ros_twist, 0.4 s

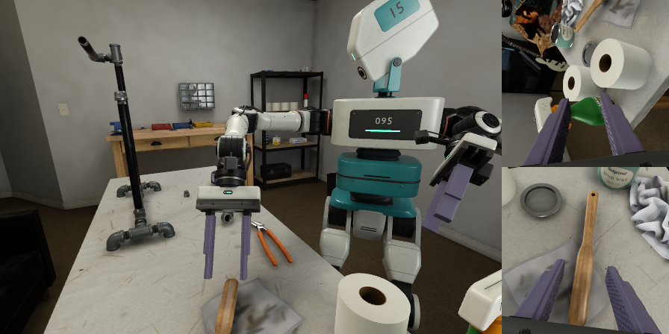R 713 -276 107, 54 20 -82, 35 -94 0, 56. L 567 73 214, 77 -35 -54, -61 -15 -78, 40. Camera 1054 -62 424, -88 -40 -26, -41 91 -2

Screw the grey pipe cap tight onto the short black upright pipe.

right_twist: {linear: {x: 0.006, y: 0.001, z: -0.022}, angular: {x: 0.00, y: 0.00, z: 0.00}}
right_gripper: {position: 0.056}
left_twist: {linear: {x: 0.000, y: 0.000, z: 0.000}, angular: {x: 0.00, y: 0.00, z: 0.00}}
left_gripper: {position: 0.040}
